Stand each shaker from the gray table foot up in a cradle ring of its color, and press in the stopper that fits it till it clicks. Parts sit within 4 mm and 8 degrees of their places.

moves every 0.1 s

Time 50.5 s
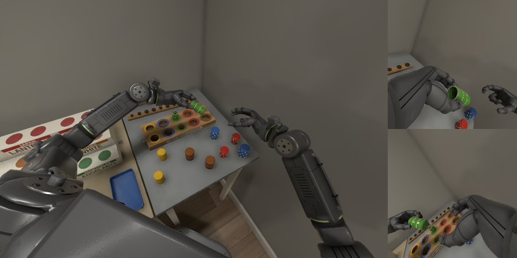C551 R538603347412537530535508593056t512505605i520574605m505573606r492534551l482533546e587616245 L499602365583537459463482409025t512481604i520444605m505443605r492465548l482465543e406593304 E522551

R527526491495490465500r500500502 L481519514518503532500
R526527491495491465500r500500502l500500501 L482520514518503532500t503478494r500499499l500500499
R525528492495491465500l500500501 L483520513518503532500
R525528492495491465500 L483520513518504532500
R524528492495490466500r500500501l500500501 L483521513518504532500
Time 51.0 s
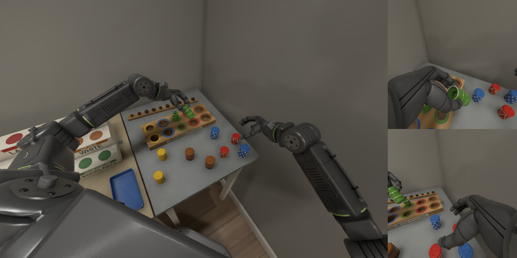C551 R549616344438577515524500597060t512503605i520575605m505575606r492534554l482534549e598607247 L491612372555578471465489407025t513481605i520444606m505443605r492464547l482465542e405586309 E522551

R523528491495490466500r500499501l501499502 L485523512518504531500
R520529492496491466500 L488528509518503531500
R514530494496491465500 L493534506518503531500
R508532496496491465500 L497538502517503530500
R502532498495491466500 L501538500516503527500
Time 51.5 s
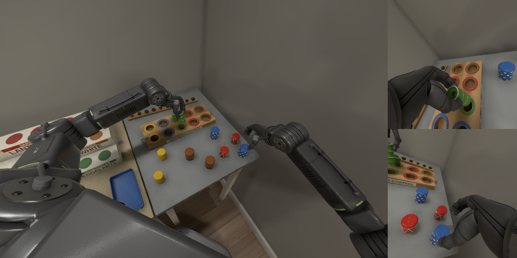C551 R557630341481598504510498600060t512503605i520575605m505575606r492533555l482533550e601602251 L485626376514599492464497407025t513481605i520444606m505443605r492464547l482465542e409586312 E522551

R499527499496493473500 L502531498512503520500
R499516499498496483500 L502519498508502512500
hold
hold
hold
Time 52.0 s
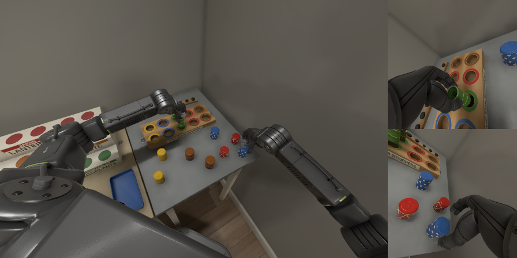C551 R557636341500600501505499600060t512503605i520575605m505575606r492533555l482533550e598602255 L485632376500600501462501408025t513481605i520444606m505443605r492464547l482465542e413589313 E522551

hold
R500508499t500503500i500496500m500497500 L500503499499500499500
R500516499t500505500i500494500m500495500 L500508500
R500522499 L500512500
R500522499t500505500i500494500m500495500 L500513499499500500500
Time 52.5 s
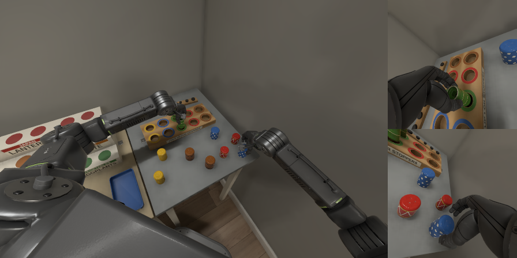C551 R557641341500600500505500600051t512507605i520570605m505571606r492533555l482533550e597603254 L485635377501600500462500408025t513481605i520444606m505443605r492464547l482465542e413590313 E522551

R500517499t500504500i500495500m500495500 L500513499
R500512499500500500500t500504500i500495500m500495500 L501513498
Rt500504500i500495500m500495500 L500511499
Rt500504500i500495500m500494500 L500509499
Rt500504500i500495500m500494500 L500506499
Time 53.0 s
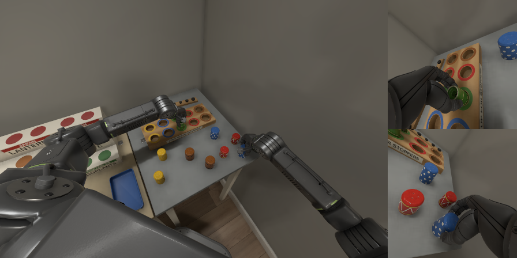C551 R557645341500600500505500600039t512512605i520563605m505563606r492533555l482533550e596605253 L485640377501600499462499408025t513481605i520444606m505443605r492464547l482465542e414592312 E522551

Rt500501500i500501500m500494500
Rt501504500i500499500m500498499
Rt501513498i499495499m500495498r500501498l500500498
Rt501521496i499491498m500493497r500500497
Rt501515498i499493499m500493498
Rt500516497i499492498m500491497r500500498l501500498
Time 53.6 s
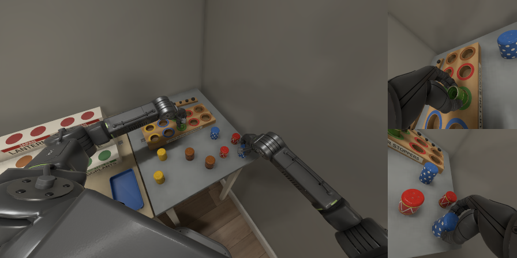C551 R557645341500600500505500600036t513514604i520562605m505562605r492533552l482533548e596605253 L485641377501600499462499408025t513481605i520444606m505443605r492464547l482465542e414592312 E522551

Rr500500498
Ri499491499r500500498l501500498
Rt501517497r500500498l500500498 Lt502478493m499509497r499499500
R500491499500500501500t501518497r500500498l500500498 Lt501489498i500506499m500505499
R500475498500500502500i499491498r500500498l500500498 L500498499t501500500i500501500m501500500r500501500
R501459499501502509500t501519496m500491497r499501498e512487502 Lt500501500i500499500m501499500r501501500
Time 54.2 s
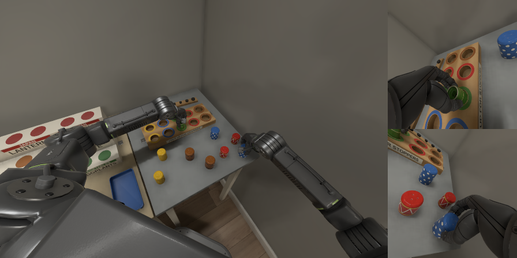C551 R557643341499600500505500600035t512514605i520561606m505562605r492533550l483533545e597604253 L485641377501600499462499408026t513481605i520443606m505442605r491464547l481465542e414592312 E522551

R502449499503505520500m500490497l500501498 L500497499t500501500i499498500m500498500
R501448499504508529500t501521495i499490498m500489497 L500490499500500499500t500501500i499498500m500498500
R496451500505509535500t502522495r500501499 L500477499499499497500t500502500i500497500m500497500
R489457502505510537500l500501499 L500465499495499491500t500507500i500492500m500492500r500501501l501501502
R481462505505510537500r500501499 L499459499490498482500t500512500i500487500m500487500r499501505l501502504
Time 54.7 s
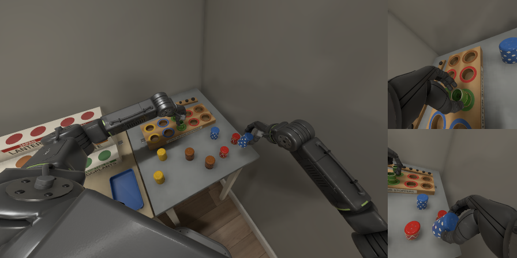C551 R555622342463593507515498599035t512514604i520561605m505562605r492535548l482534543e601602250 L485635377504600497462499407034t513485605i520438606m506438605r492465547l482465543e412590312 E522551

R476467507505510537500 L499458499486497475500t500512500i500486500m500487500l500501503
R473469508505510537500 L501460496483496470500l500501505e484485496
R472470508506510537500 L505462493483496469500
R472470507506510537500 L509465489483496468500r500500502
R472471507506510537500 L512468487483496468500
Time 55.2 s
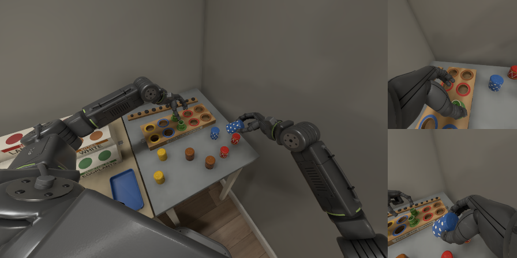C551 R543608346424561522529503596035t512514604i520561605m505562605r492535547l482535543e595609248 L488619374542588477465492407059t513497605i520425606m506425605r491466552l482467549e406585310 E522551

R472471507505510537500 L513469486482496468500r500500502l500500501
R470472507505509537500 L514470486482496469500r500500502
R469472508505509537500 L515471485482496469500
R468477509505509532500e456521501 L516471484482496469500
R467484510504507525500e463513505 L516471484482496468500r500500501
